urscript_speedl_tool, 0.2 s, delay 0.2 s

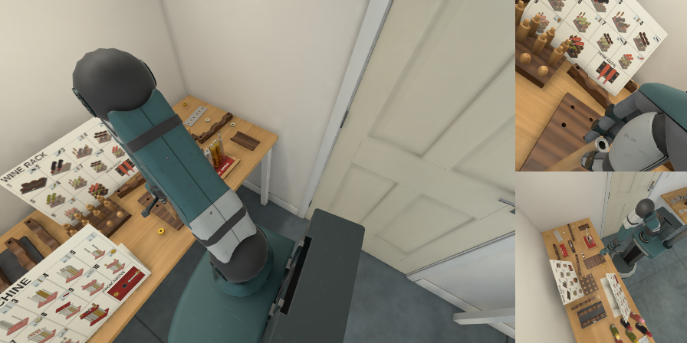R -350 749 404, 0 100 0, -73 0 68, 9, tips 15 35 124, 24 57 126, 6 59 125. Base. Head -65 55. Camera 940, 0 82 58, 100 0 0

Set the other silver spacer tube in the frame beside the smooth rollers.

speedl(in_tool([0.079, -0.013, -0.101, 0.00, 0.00, -0.18]), a=5)
rq_move(255)
set_thumb([0.000, 0.000, 0.000])
set_index([0.000, 0.000, 0.000])
set_middle([0.000, 0.000, 0.000])
set_base([0.000, 0.000, 0.00])
set_head([0.00, 0.00])
